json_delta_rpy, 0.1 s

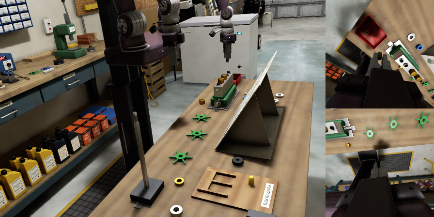R 279 -249 1078, 0 0 -100, 8 -100 0, 5. L 370 228 976, 0 -1 -100, 58 -82 1, 15. Base. Camera 772 -1284 1385, -44 80 -40, 89 44 -11

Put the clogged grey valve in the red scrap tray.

{"right": {"grip": 0.00}, "left": {"position": {"x": -2.0, "y": 9.3, "z": -18.6}, "rotation": {"roll": 0.4, "pitch": 0.0, "yaw": -4.9}, "grip": 0.13}}
